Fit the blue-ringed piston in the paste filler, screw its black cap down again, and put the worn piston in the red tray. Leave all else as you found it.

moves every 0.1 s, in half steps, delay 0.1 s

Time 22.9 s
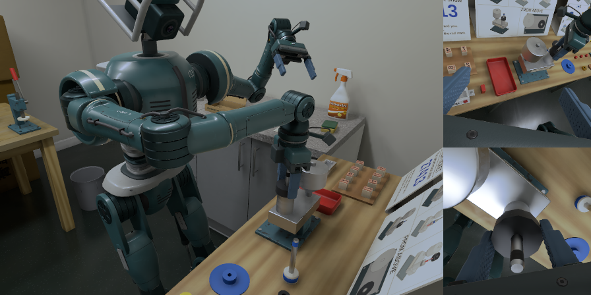C526 R543607411500600500533500406055e479557372 L564554496520559422409482462110e536587571

R502500502502382500500
R502500502502382500500
R502500502502380500500
R500500502502380500500
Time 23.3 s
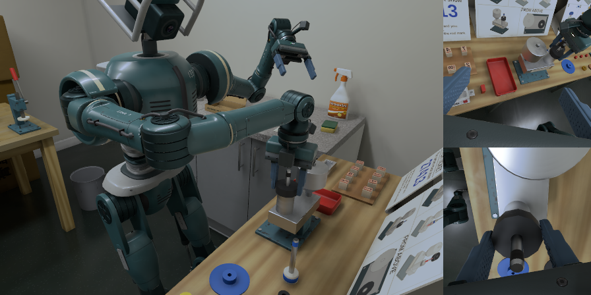C526 R543607411501600500593499463055e479557372 L564554496520559422409482462110e536587571

R500500502502382502500
R500500502502382502500
R500500502502380502500
R500500502502380502500
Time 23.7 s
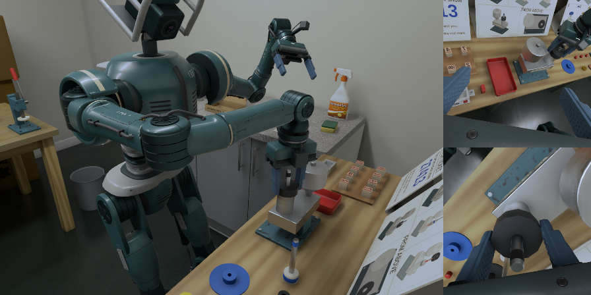C526 R543607411501600500588499547055e479557372 L564554496520559422409482462110e536587571

R500500502500382502500
R500500502500382502500
R500500502500382500500
R500500502500382500500
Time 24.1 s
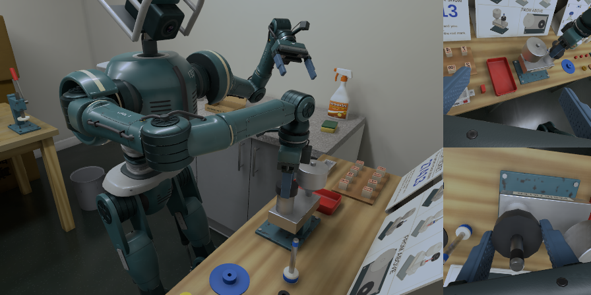C526 R543607411501600501512499599055e479558372 L565554496520559422409482462110e536587571

R500500502500390500512
R500500502500430500500
R500500500500472500500
R500498498500494500500
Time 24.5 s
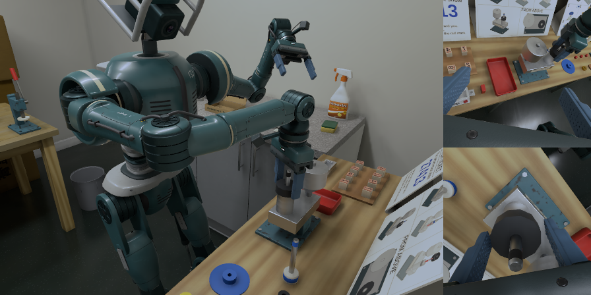C526 R543607411500600501460499592067e479558372 L565554496520559422409482462110e536587571

hold
hold
R500500500
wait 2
R500500500500550500500
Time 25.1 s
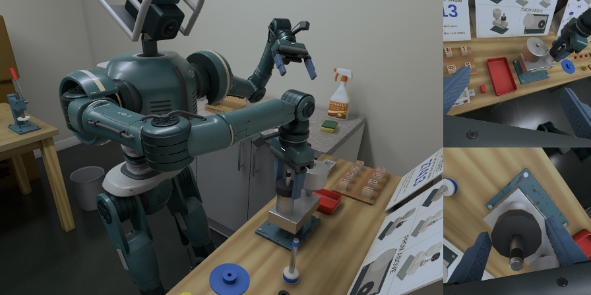C526 R543607411500600501459499591067e479558372 L565554496520559422409482462110e536587571

R500500500500598500500
R500500500500622500500
R500500500500622502500
R500500500500624502500
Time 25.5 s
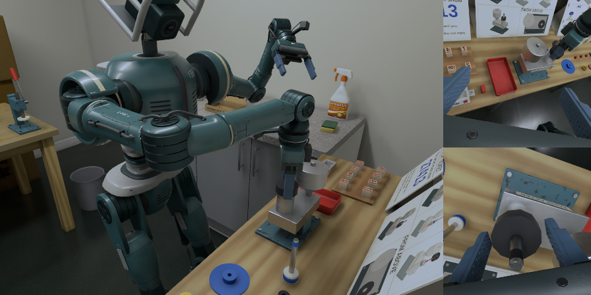C526 R543607411500600501536499593067e479558372 L564554496520559422409482462110e536587571

R500500500498622500500
R500500500498622500500
R500500500500620500500
R500502500500622500500
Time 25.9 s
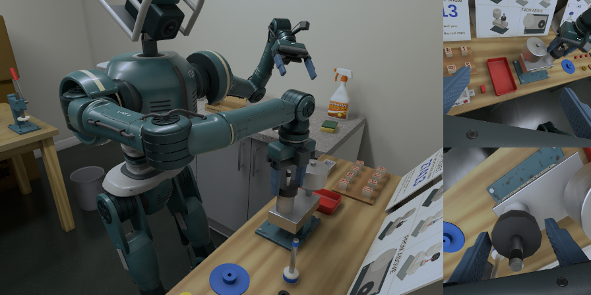C526 R543607411500600500595500531067e479557373 L564554496520559422409482462110e536587571

R500502500500622500500
R498500500500624500500
R498498500500624500500
R500500500500622500500
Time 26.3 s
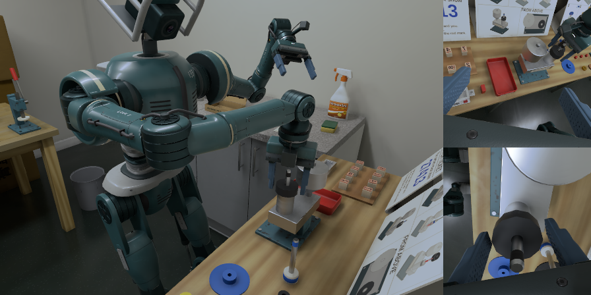C526 R543607411500600501589500455067e479557372 L565554496520559422409482462110e536587571

R500500500500620500500
R500500500498622500500
R500500500498622500500
R500500500500622500500
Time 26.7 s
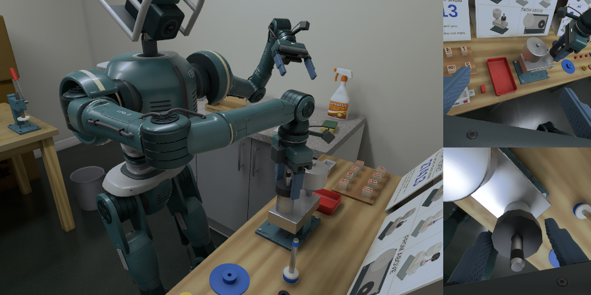C526 R543607411500600500511500401067e479556372 L565554496520559422409482462110e536587571

R500500500500622500500
R500500500500622500500
R500500500500622500500e500492500
R500500500500622500500
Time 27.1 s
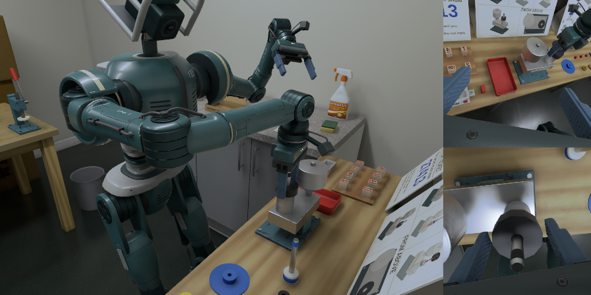C526 R543607411500600501439501421067e479556372 L565554496520559422409482462110e536587571

R500500500500614500460
R500500500500572502460
R500500500500530502460
R500500500500506500460
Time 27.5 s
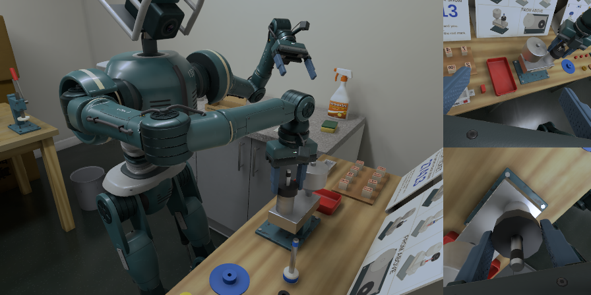C526 R543607411500600501403500474055e479555372 L565554496520559422409482462110e536587571

R500500500500500500490
R500500500500500500490
R500500500500500500490
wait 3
R500500500500450500500
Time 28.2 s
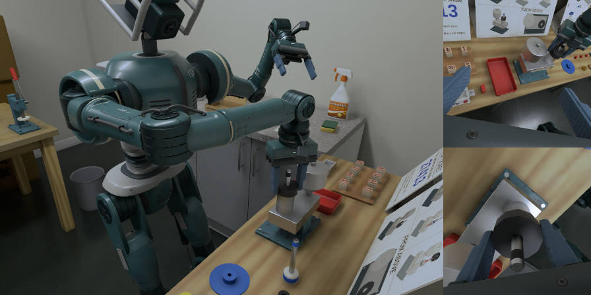C526 R543607411500600501403500476055e479555372 L565554496520559422409482462110e536587571

R500498500500400500500
R500498500500378500500
R500498500500378500500
R500498500502376500500
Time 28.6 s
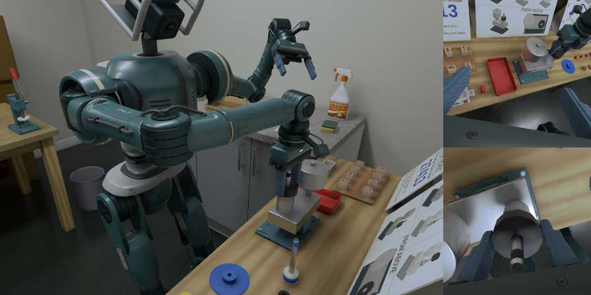C526 R543607411500600500448500414055e479556372 L565554496520559422409482462110e536587571

R500498500502376500500
R500498500502380500500
R500498502502378500500
R500496502502378500500
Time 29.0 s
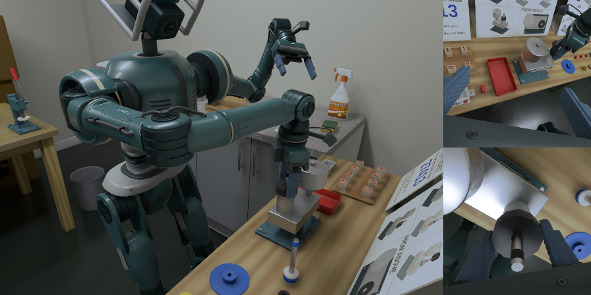C526 R543607411500600500534500406055e479556372 L565554496520559422409482462110e536587571

R500496502502376500500
R500496502502378500500
R500496502502378500500
R500496502502376502500
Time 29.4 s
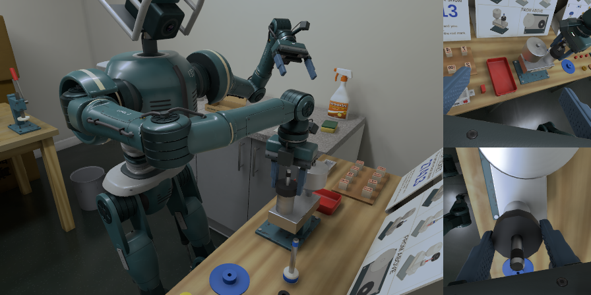C526 R543607411501600500590499457055e479556372 L565554496520559422409482462110e536587571

R500496502502376502500
R500496502502376502500
R500496502502376502500
R500494502502378502500
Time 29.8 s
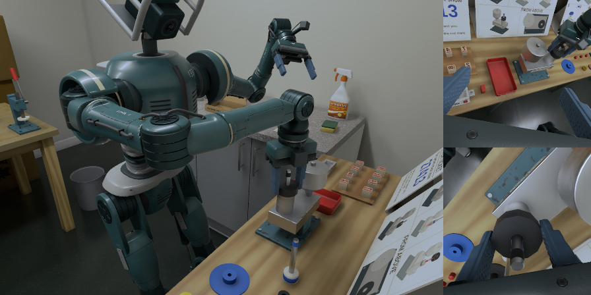C526 R543606411501600500590499543055e479557372 L565554496520559422409482462110e536587571

R500494502500376502500
R500494502500378502500
R500494502500378500500
R500494502500378500500
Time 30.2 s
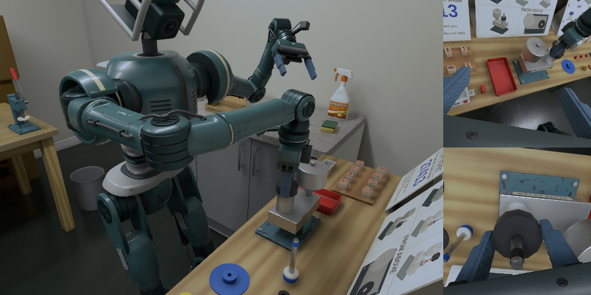C526 R543606411500600501524499597055e479557372 L565554496520559422409482462110e536587571

R500494502500382500500
R500494502500424500500
R500498500
R500500500500496500500
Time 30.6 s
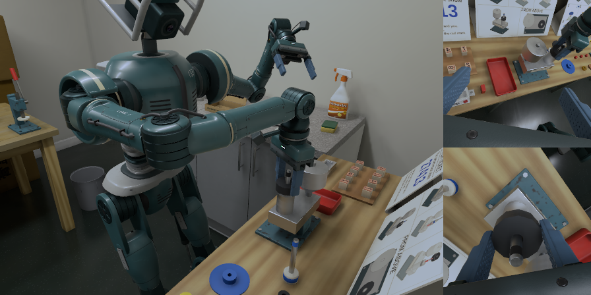C526 R543605411500600501458499591055e479557373 L564554496520559422409482462110e536587571

hold
R500496500
R500478500
R500456500
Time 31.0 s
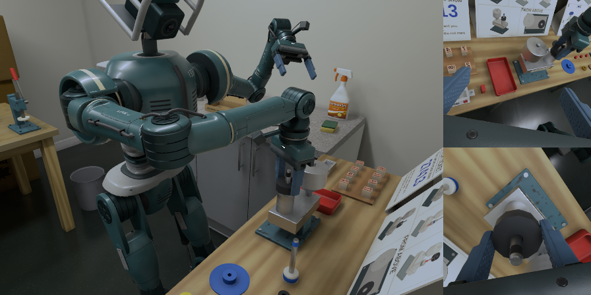C526 R543605411500600501458499591055e479557373 L565554496520559422409482462110e536587571

R500440498
R498434498500502500500
R492434497500508500500
R483442493500516500500
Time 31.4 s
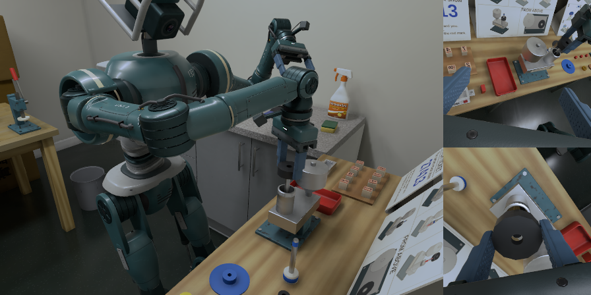C526 R543592411500600501459499591055e479551373 L565554496520559422409482462110e536587571

R468464487500534500500
R454490481500548502500
R450510482500554502500
R452520482500556500500
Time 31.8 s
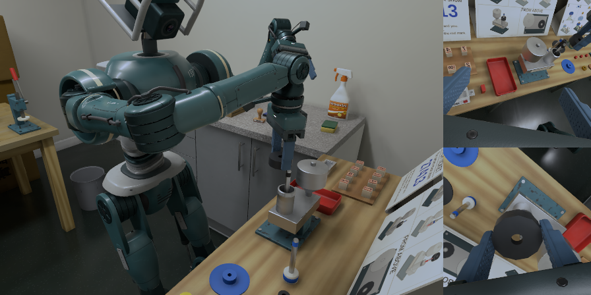C526 R536586408500600501485499599055e475547369 L564554496520559422409482462110e536587571

R458528485500556500500
R462532486500556502500 L498502498500500500487
R468538487500556502500 L495514481
R470542487500556500500 L492530460502500500466
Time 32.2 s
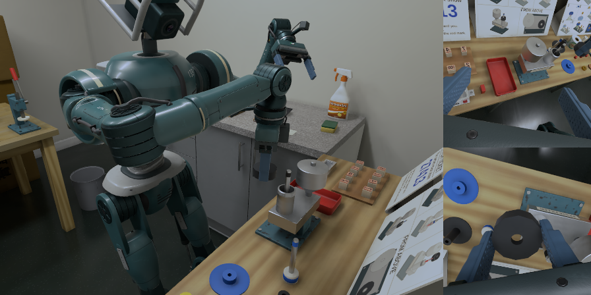C526 R526593404500600500531500595055e466551361 L564555495520559422409482462099e536588571

R471544489500556500500 L486546437
R473546490500556500500 L480554422502500500465
R475550490500556500500 L478556411504500501500
R475548492500552500500 L477550413
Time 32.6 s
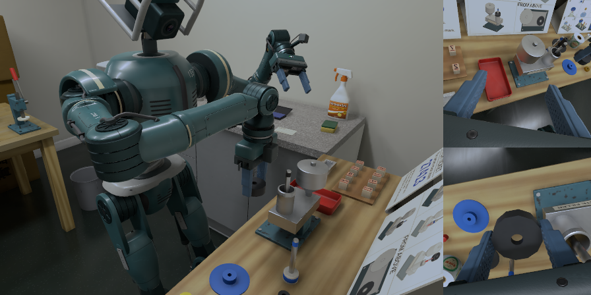C526 R521602402500600500562500578055e462554358 L561564481520561423409482462068e535588571

R485530496500534500500 L485532443502500500500e518474499
R494510499e494498497 L493510481e516508486
R500500500 L500500500e514530476
Le515536470
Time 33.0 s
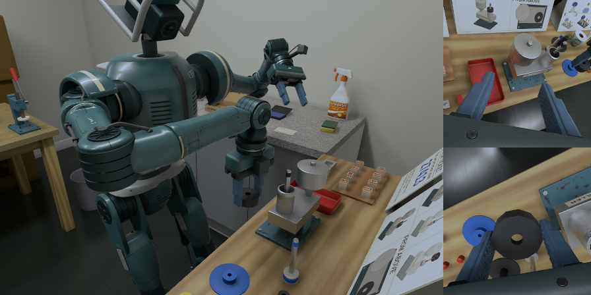C526 R518607402500600500576500564055e459557356 L559570472520562424410482461055e539585569

Le516536466
Le516538462
Le517538458
L500500500e518540452
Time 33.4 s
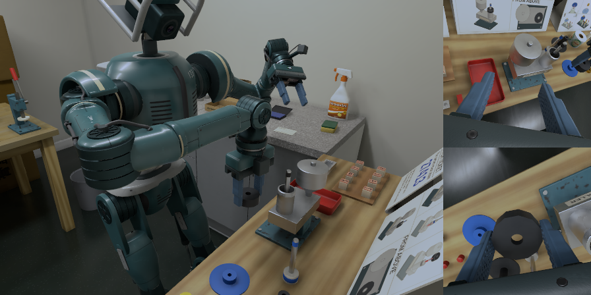C526 R518607401500600500576500564055e459556356 L559570472520562424409482461055e543594562

Le518538448
Le517538444
R496510499500510500500 L495506481502500500489
R486530496500532500500 L485518439506500501500
